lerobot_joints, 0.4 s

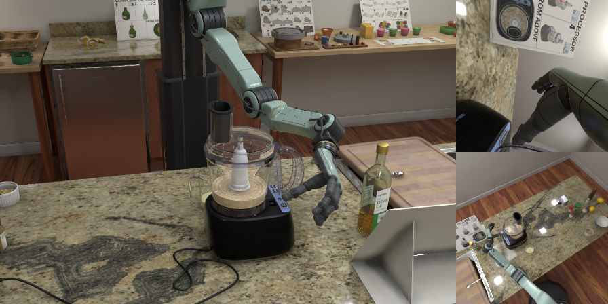R joints -6 54 47 -53 -59 -11, 914 -105 163, 9 -86 -51, 99 10 1, 115, tips 22 -12 148, 27 122 150, 5 124 150, -16 124 145. Torso joints 669. Base. Camera 1835 -788 873, -80 40 -44, 44 90 1
{"j1.pos": -5.7, "j2.pos": 54.1, "j3.pos": 47.0, "j4.pos": -53.4, "j5.pos": -58.6, "j6.pos": -10.9, "grip.pos": 100, "thumb_x.pos": 21.5, "thumb_y.pos": -11.8, "thumb_z.pos": 148.0, "index_x.pos": 27.2, "index_y.pos": 121.9, "index_z.pos": 150.1, "middle_x.pos": 4.8, "middle_y.pos": 123.7, "middle_z.pos": 150.0, "ring_x.pos": -15.8, "ring_y.pos": 124.0, "ring_z.pos": 145.3, "t1.pos": 669.1, "forward.pos": 0.0, "left.pos": 0.0, "turn_left.pos": 0.0}

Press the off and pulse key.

{"j1.pos": -8.4, "j2.pos": 56.2, "j3.pos": 53.0, "j4.pos": -50.5, "j5.pos": -58.7, "j6.pos": -10.2, "grip.pos": 100, "thumb_x.pos": 20.1, "thumb_y.pos": -11.6, "thumb_z.pos": 148.0, "index_x.pos": 27.3, "index_y.pos": 123.7, "index_z.pos": 149.9, "middle_x.pos": 4.8, "middle_y.pos": 123.5, "middle_z.pos": 150.0, "ring_x.pos": -15.9, "ring_y.pos": 124.0, "ring_z.pos": 145.3, "t1.pos": 669.1, "forward.pos": 0.0, "left.pos": 0.0, "turn_left.pos": 0.0}
